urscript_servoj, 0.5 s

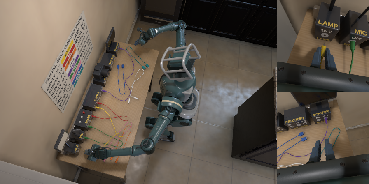R joints 122 82 -101 128 -101 77 48, 442 -331 981, 61 0 -79, -1 -100 0, 12. L joints 101 78 -117 62 -57 35 -32, 556 633 841, 71 -1 -70, -1 -100 1, 12. Torso joints 268. Base. Camera 138 848 2429, 10 -44 -89, -97 -25 2
servoj([2.1284, 1.4293, -1.7695, 2.2390, -1.7700, 1.3507, 0.8425]) # right
rq_move(226) # right
servoj([1.7692, 1.3571, -2.0433, 1.0798, -0.9921, 0.6172, -0.5573]) # left
rq_move(228) # left
set_torso([0.268])
set_base([0.000, 0.000, 0.0000])

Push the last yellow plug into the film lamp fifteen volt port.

servoj([2.1284, 1.4286, -1.7703, 2.2381, -1.7702, 1.3498, 0.8423]) # right
servoj([1.7047, 1.2945, -2.0292, 1.0017, -0.9205, 0.5968, -0.6016]) # left
rq_move(254) # left
set_base([0.000, 0.000, -0.0004])
